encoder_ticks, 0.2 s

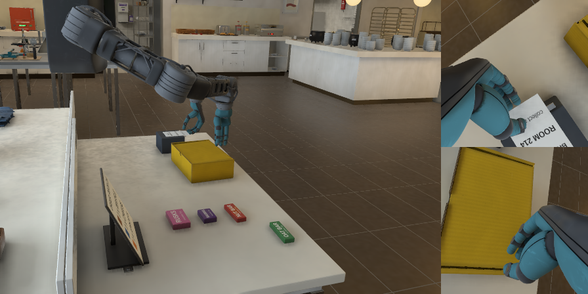R joints 61 28 -82 85 69 -75 -21, 498 -94 146, -12 -46 -88, 19 86 -48, 15, tips 15 32 124, 21 62 126, 4 61 125, -12 62 122. L joints 36 51 -59 94 61 -81 47, 420 273 90, -66 -12 -75, -73 -12 67, 22, tips 15 -29 124, 21 -66 125, 4 -66 125, -13 -66 122. Torso joints 494. Base. Camera 199 -1589 636, 19 93 -32, 98 -19 4
2744,2365,1118,3018,2836,1197,1814,15,15,32,124,21,62,126,4,61,125,-12,62,122,2455,2632,1371,3122,2745,1126,2580,22,15,-29,124,21,-66,125,4,-66,125,-13,-66,122,494,0,0,2048

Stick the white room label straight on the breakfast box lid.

2744,2365,1118,3018,2836,1197,1814,15,15,32,124,21,62,126,4,61,125,-12,63,122,2445,2639,1370,3137,2741,1132,2589,16,15,-31,124,21,-63,125,4,-61,125,-13,-60,122,494,0,0,2048
